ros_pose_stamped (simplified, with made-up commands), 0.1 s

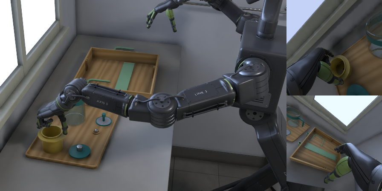R 447 -207 307, 0 0 -100, 100 0 0, 96, tips 15 -12 123, 21 106 124, 4 106 125, -13 107 122, -28 104 102. L 701 370 94, 1 0 -100, -100 -1 -1, 60, tips 15 4 124, 15 -97 125, 6 -44 75, -10 -40 66, -21 -39 60. Camera 117 1432 991, 20 -83 -53, -96 -27 6
right_pose: {position: {x: 0.4472, y: -0.2066, z: 0.3070}, orientation: {x: -0.707, y: -0.707, z: 0.001, w: 0.001}}
right_gripper: {position: 0.0960}
right_thumb: {thumb_x: 0.0149, thumb_y: -0.0120, thumb_z: 0.1231}
right_index: {index_x: 0.0211, index_y: 0.1056, index_z: 0.1242}
right_middle: {middle_x: 0.0039, middle_y: 0.1063, middle_z: 0.1253}
right_ring: {ring_x: -0.0125, ring_y: 0.1067, ring_z: 0.1216}
right_little: {little_x: -0.0281, little_y: 0.1043, little_z: 0.1022}
left_pose: {position: {x: 0.7005, y: 0.3698, z: 0.0936}, orientation: {x: -0.711, y: 0.703, z: -0.005, w: 0.002}}
left_gripper: {position: 0.0600}
left_thumb: {thumb_x: 0.0153, thumb_y: 0.0045, thumb_z: 0.1240}
left_index: {index_x: 0.0154, index_y: -0.0975, index_z: 0.1250}
left_middle: {middle_x: 0.0060, middle_y: -0.0436, middle_z: 0.0747}
left_ring: {ring_x: -0.0100, ring_y: -0.0401, ring_z: 0.0657}
left_little: {little_x: -0.0215, little_y: -0.0389, little_z: 0.0601}

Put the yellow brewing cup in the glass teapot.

right_pose: {position: {x: 0.4467, y: -0.2064, z: 0.3073}, orientation: {x: -0.708, y: -0.707, z: 0.000, w: 0.001}}
left_pose: {position: {x: 0.7001, y: 0.3697, z: 0.0874}, orientation: {x: -0.711, y: 0.703, z: -0.006, w: 0.004}}
left_thumb: {thumb_x: 0.0153, thumb_y: 0.0047, thumb_z: 0.1246}
left_index: {index_x: 0.0154, index_y: -0.0975, index_z: 0.1255}
left_middle: {middle_x: 0.0063, middle_y: -0.0436, middle_z: 0.0742}
left_ring: {ring_x: -0.0100, ring_y: -0.0402, ring_z: 0.0655}
left_little: {little_x: -0.0211, little_y: -0.0382, little_z: 0.0596}
